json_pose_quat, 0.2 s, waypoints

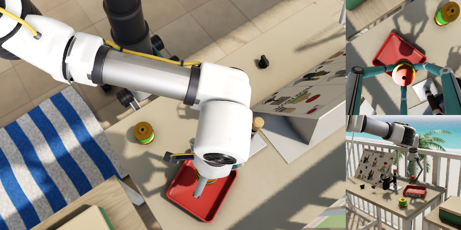R 693 -172 113, -1 0 -100, -45 89 0, 43, tips 0 -26 197, 24 15 199, -24 15 198. Camera 761 -292 796, -32 19 -93, 60 80 -4
{"arm": {"position": [0.693, -0.172, 0.113], "rotation": [0.004, 0.233, -0.972, -0.001], "gripper": 0.043, "thumb": [0.000, -0.026, 0.197], "index": [0.024, 0.015, 0.199], "middle": [-0.024, 0.015, 0.198]}}

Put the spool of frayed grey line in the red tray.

{"arm": {"position": [0.704, -0.187, 0.081], "rotation": [0.000, 0.233, -0.973, 0.002], "gripper": 0.028, "thumb": [0.000, 0.011, 0.183], "index": [-0.025, -0.014, 0.174], "middle": [0.023, -0.014, 0.174]}}
